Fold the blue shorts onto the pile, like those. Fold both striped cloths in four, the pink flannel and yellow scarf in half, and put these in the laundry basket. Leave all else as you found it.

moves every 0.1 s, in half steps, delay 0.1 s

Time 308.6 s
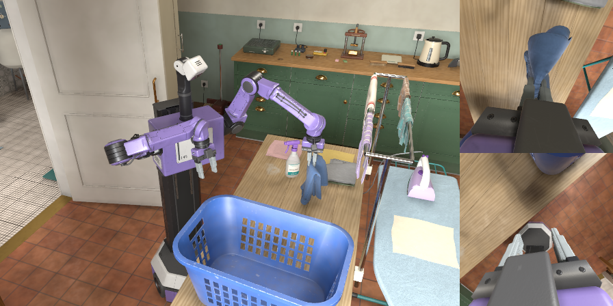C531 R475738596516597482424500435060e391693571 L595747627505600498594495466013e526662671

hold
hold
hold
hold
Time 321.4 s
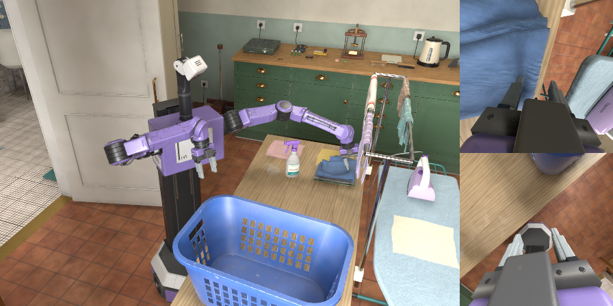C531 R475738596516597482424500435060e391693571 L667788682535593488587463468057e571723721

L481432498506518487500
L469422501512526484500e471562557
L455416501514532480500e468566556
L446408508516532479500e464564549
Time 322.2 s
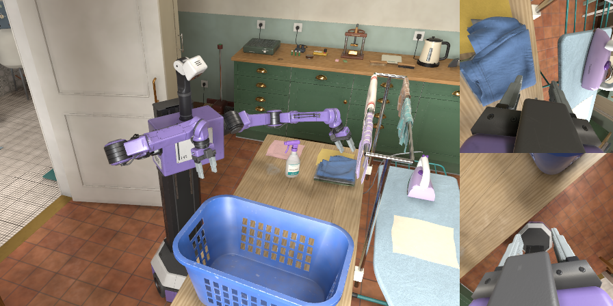C531 R475738596516597482424500435060e391693571 L653760683550586485564453439057e561741737

L448422503521532479500
L452426500523530480500
L457430498525528479500
L458434496525528479500
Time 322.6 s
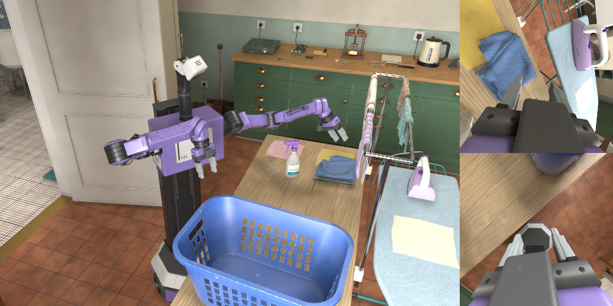C531 R475738596516597482424500435060e391693571 L642743685560579485540454421057e557746741

L460436495525528479500
L462438496524526480500
L464440497524526480500
L464442497523526480500
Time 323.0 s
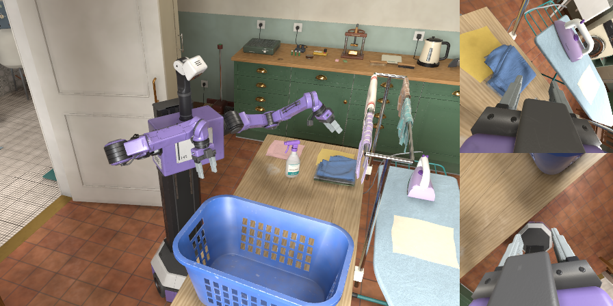C531 R475738596516597482424500435060e391693571 L635732684567573486522462410057e556746741

L466442498523524480500
L468442498523522480500e504500495
L468440498523522480500e505500494
L468440498520524481500
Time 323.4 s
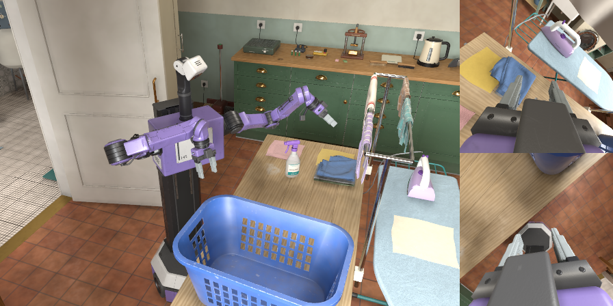C531 R475738596516597482424500435060e391693571 L628720684575564485501477403057e557746741

L470440499517520477500
L471440500514516474500
L471438500511514472500
L471438500511514472500
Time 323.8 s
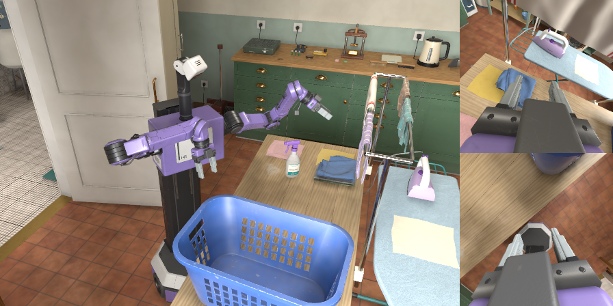C531 R475738596516597482424500435060e391693571 L622709684582554482485489402057e557746741

L471436500509514471500
L473438501509514471500
L481454502507510479500
hold
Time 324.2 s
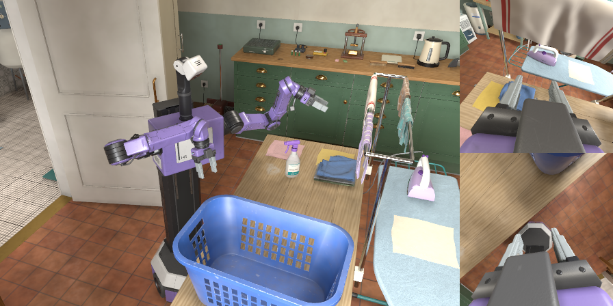C531 R475738596516597482424500435060e391693571 L618698684588541477476497403057e557746740

hold
hold
hold
hold
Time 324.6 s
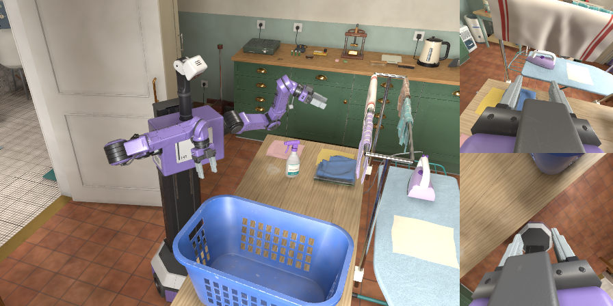C531 R475738596516597482424500435060e391693571 L617696684590538476474500403057e557746740

R500494500 L498494499
R500484500e500484500 L498484499e498482504
R500468500e500468500 L500468500e498466504
R500454500e500454500 L500454500e498454504
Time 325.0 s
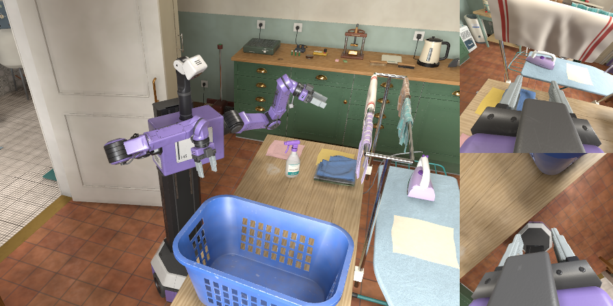C531 R475736596516597482424500435060e391692571 L617694684589538476474500403057e557745740

R497442501e499448502 L499442502e503446499
R498438499e498444504 L498438499e505442498
R500444500e499446502 L498444499e503446499
R500452500e500450500 L500450500e500452500
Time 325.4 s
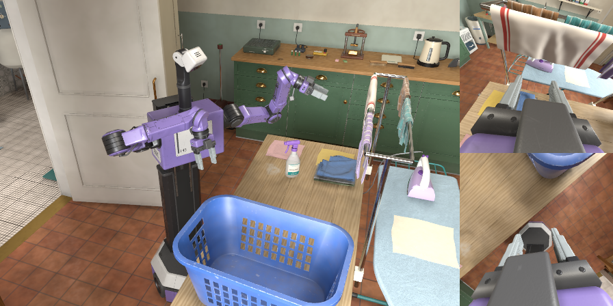C531 R475725596516597481424500435060e391683571 L617683684589538476474500403057e558735740

R500456500e501452498 L500454500e497454501
R500452500e500450500 L500450500e497452501
R500448500e500448500 L500448500e499450502
R499448502e500450500 L500448500e500450500
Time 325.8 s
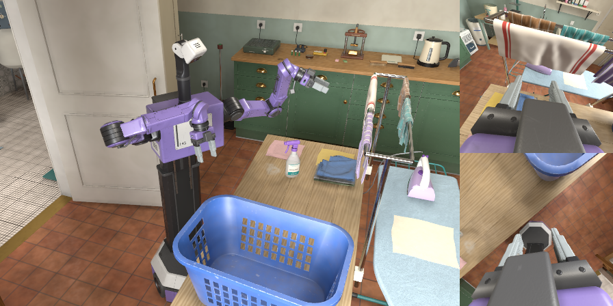C531 R475716596516597482424500435060e391673571 L617674684589538476474500403057e558726740

R499450502e500450500 L500450500e500452500
R500452500e500452500 L498452499e499452502
R500456500e500454500 L498454499e497456501
R500464500e502460496 L498464499e494464504
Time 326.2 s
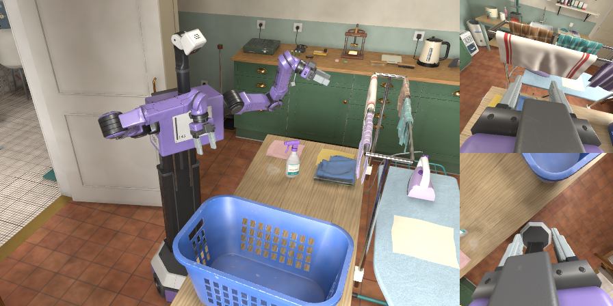C531 R475706596516597482424500435060e391661571 L617663684589538476474500403057e558714740

R498478499e502472496 L500478500e494478504
hold
hold
L500498500
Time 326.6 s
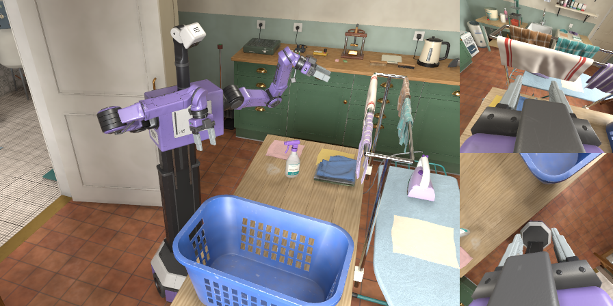C531 R475703596516597482424500435060e391658571 L617661684590538476474500403057e557711741

hold
R500498500
hold
B500500497
B498500487
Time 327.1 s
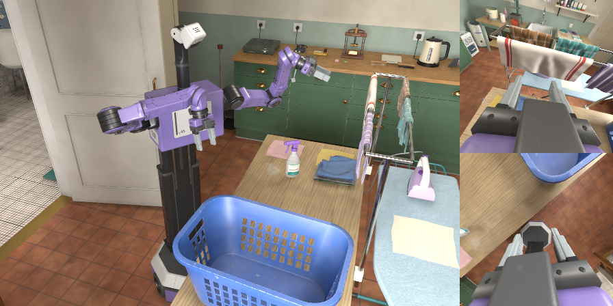C531 R475703596516597482424500435060e390658571 L617661684589538476474500403057e557711740

B496500472
L499498497 B494500457
B493500446
L495498496 B492500437
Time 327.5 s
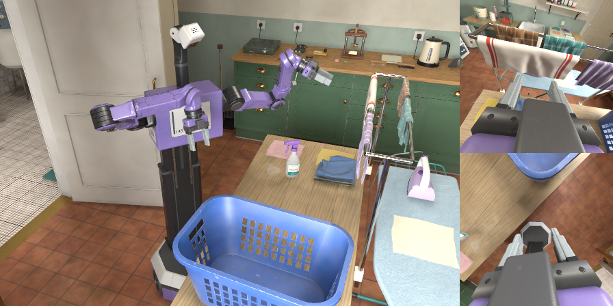C531 R466703595514597480418500443060e382658576 L616661669587538468465500406057e560711733

R496500498 B491501430
B491501427
B491501427
R499498502 B491501431
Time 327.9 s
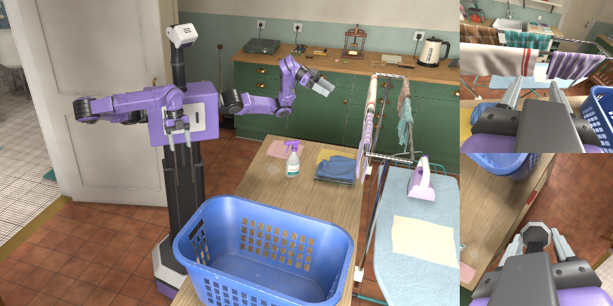C531 R443703595509597477407500464060e355658599 L605661631577538448444500417057e568711705

B491501436
B493500445
B494500456
R503500499 B496500469
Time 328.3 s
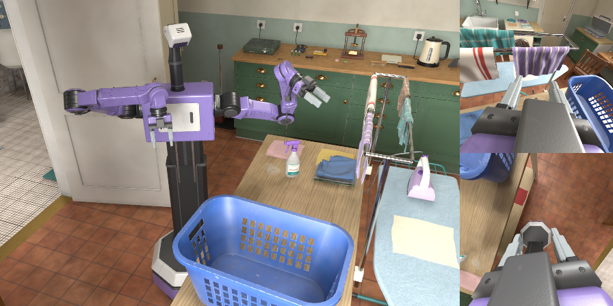C531 R427703599505597476402500480060e341658618 L593660607567538436431500428057e569711686

L502500501 B498500483
R504500500 L503500503 B496500495
L504500502 B486500501
B472500501
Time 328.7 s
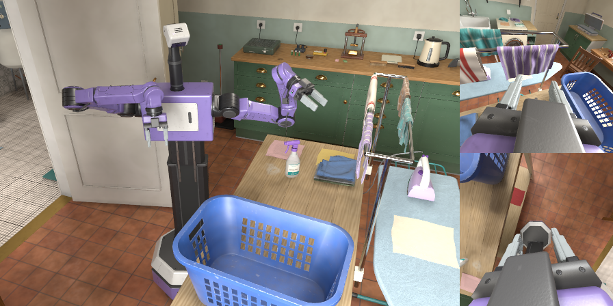C531 R424703600504597477401500483060e339658623 L591661604565538434429500430057e568711685

B458500501
B448500501
B442500501
L499498506 B442500500
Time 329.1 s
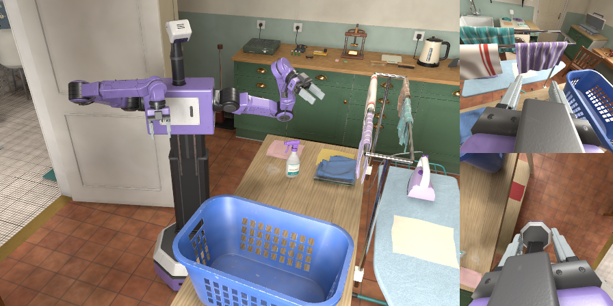C531 R425703619504597476402500483060e339658638 L591660624565538434429500430057e569711699

B446500500
L502502492500500500500 B454500500
B465500500
L499502493 B479500500
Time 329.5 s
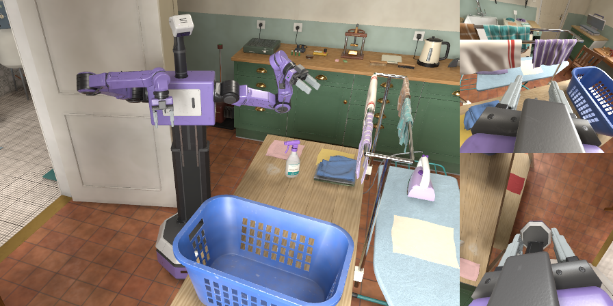C531 R425703644504597476402500483060e340658664 L592660648565537434429500430057e569711726

B493500501
B501500506
B504500514
B504500522
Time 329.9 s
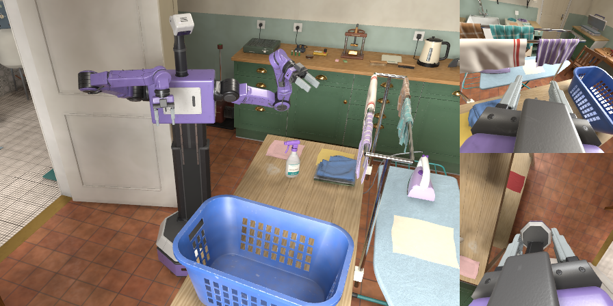C531 R426703644505597476402500482060e340658666 L592661651566538435430500429057e569711729

L503498508 B505500530
B505500538
B507500545
L501502498 B508501552
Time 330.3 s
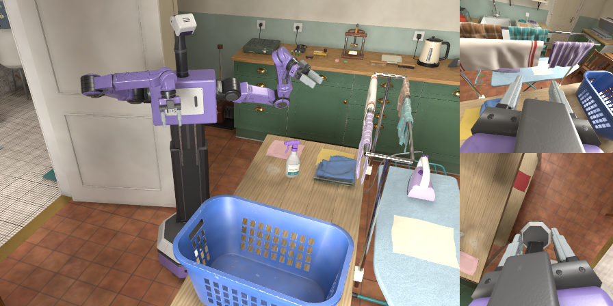C531 R435703642507597477404500472060e347658655 L600660665572537442437500422057e569711738

B509501558
B510501563
R503500503 L502500505 B511501567
B512501573
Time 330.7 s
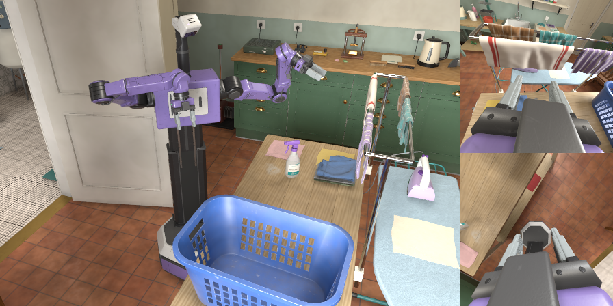C531 R455703638512597479412500453060e367658632 L612661694582538458454500411057e566711762

R502500501 B512501576
B512501579
B513501581
B513501583
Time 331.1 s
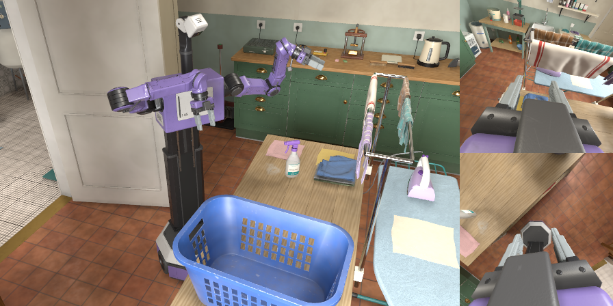C531 R476703639516597482423500436060e387658617 L618661727589538475474500404057e559711780

L499498502 B513501583
B513501582
B513501581
B512501580
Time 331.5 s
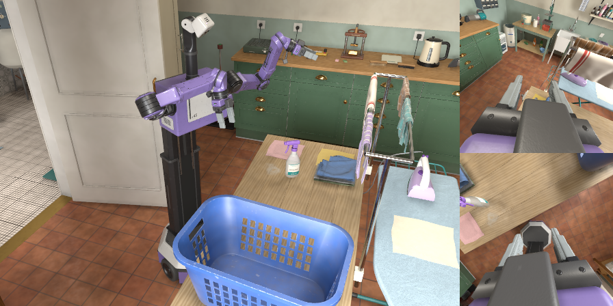C531 R499703646520597486442500419060e419658602 L615660766593538498498500400057e545711803

B512501577
B512501573
B511501569
B510501564
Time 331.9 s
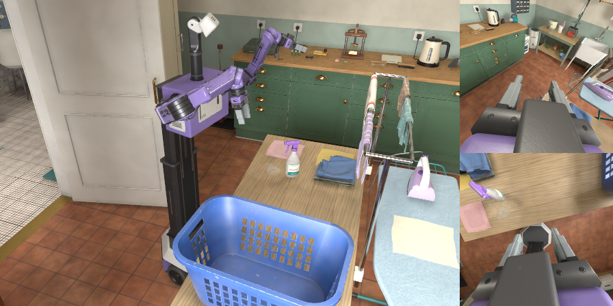C531 R521703659523597491464500407060e459658596 L602660804590538522524500403057e523711824

B509501559
L498500499 B508501552
L499500497 B507501546
B506501539
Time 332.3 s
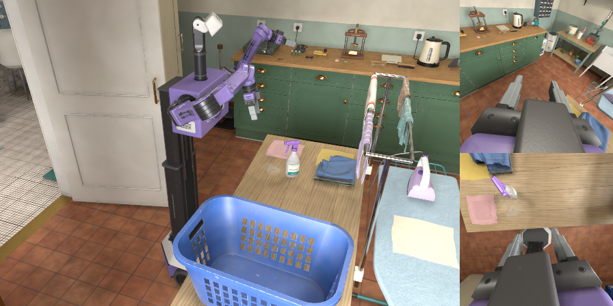C531 R533703670524597495480500402060e481658598 L589661826585538536539500408057e508711833

R499500497 B505501532
L501500498 B504501523
B502501515
L502498496 B501501507
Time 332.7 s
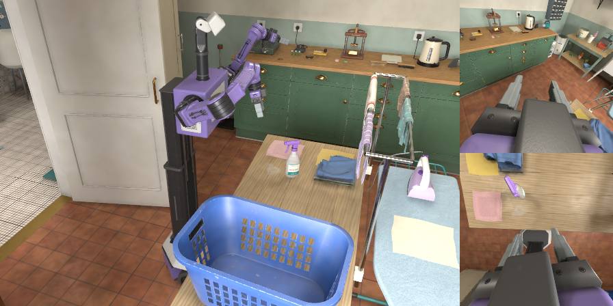C531 R538703675524597497487500401060e492658599 L582661835582538543546500411057e500711837

R496498498
hold
hold
hold
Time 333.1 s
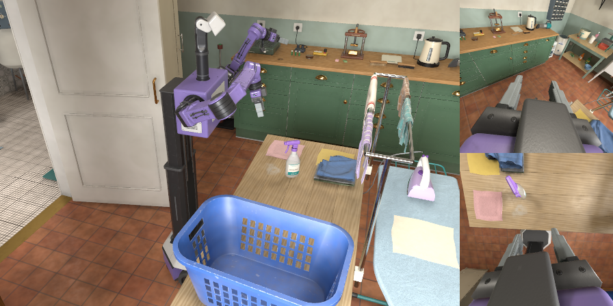C531 R537703675524597497488500401060e492658599 L582660835582538543546500411057e500711837

R523492484493494497500 L521502479509506500500 B500500500
R546486468484488492497 L542504456518512499497
R561482458478484490500e510502507 L557504438527518499500
R567482456476484489497e513506506 L560504433528518497500
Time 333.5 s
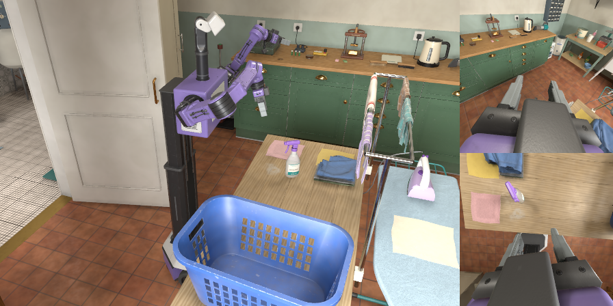C531 R544701671528596491494492400057e493658600 L588661829585534541541508409054e501709837

R566480458476484489500e515508507 L559504430528520497500
R565478459477484487500e515508507 L559504430528520497500
R567478460475482486500e515508507 L558506427529520498500
R569478459475482486497e515510507 L558506426529520498496
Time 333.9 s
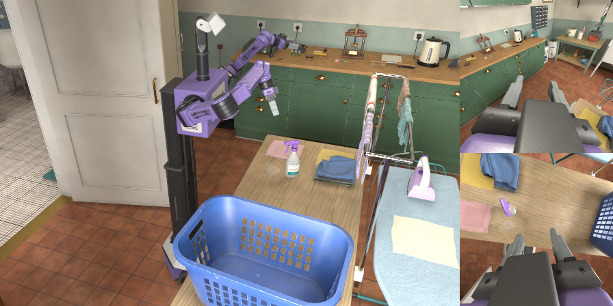C531 R557697663536591480504478403056e495659601 L600662816590525536530525408054e504705837

R571478460473482487500e516514508 L561506420531520499500
R572478458473480487500e519518507 L564506419531522499500
R573476461474480486500e520522505 L563504415531522499500
R576476460472480485496e520524505 L563504412532524497497
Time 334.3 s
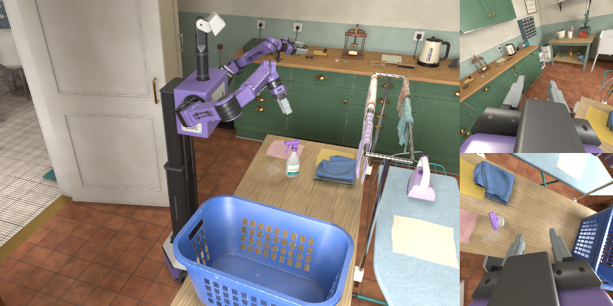C531 R570693655546584471513461409053e499662603 L611663801594518528518543412050e510697837

R577474463472480485500e520526505 L562504408534524498500
R577474463470478484500e518528504 L563506406534524498500
R578474465470478484500e520530505 L564506404534524498500
R578474465470478484496e521532507 L565506402534524498497
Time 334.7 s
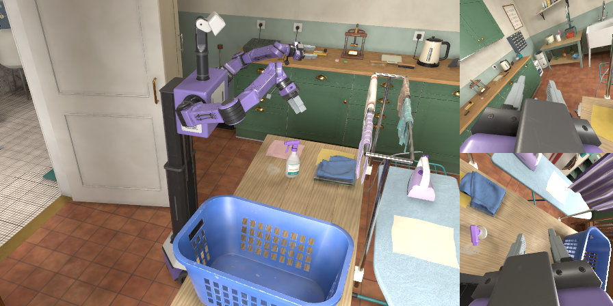C531 R585688648558573463520443420049e503667604 L623664784598512517506561421047e519687834

R579474468470478484500e517530506 L563504401537524497500
R578474470470478484500e515528505 L562506399537524497500
R577474472472478485500e515524507 L561506400536524499500
R576472473472478485497e511520505 L559504400534524498497
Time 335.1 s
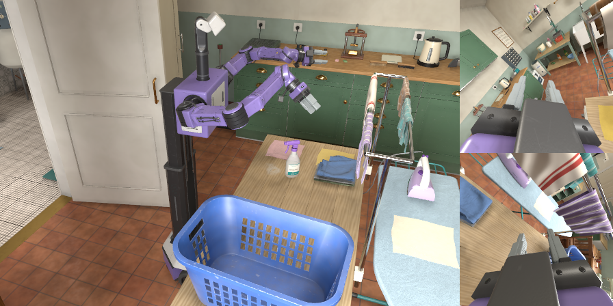C531 R597684643568561459524429434045e505671605 L634665767599509506497576435044e526679829

R574474477472478485500e507518503 L558504399534524498500
R572474478472478485500e508512506 L555504400534524498500
R570474482472478485500e506508505 L552504401532522497500
R567474483472478485496e506506505 L550502402531522499497
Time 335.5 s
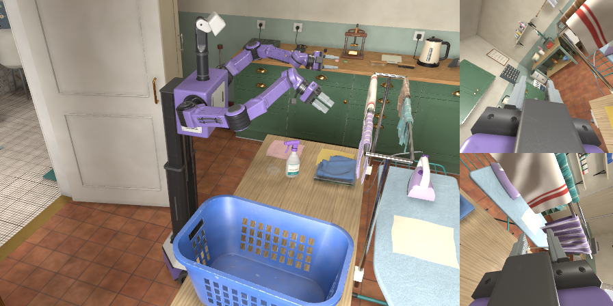C531 R613679638579546460525415454042e508675607 L646667746599508491489590458041e538668816

R565476488474478486500e507504508 L548502401529522498500
R562478489474480486500e510502511 L545502402529522498500
R561478491475480486500e510504511 L542504405529520498500
R559476492475482486500 L541502407529518498500
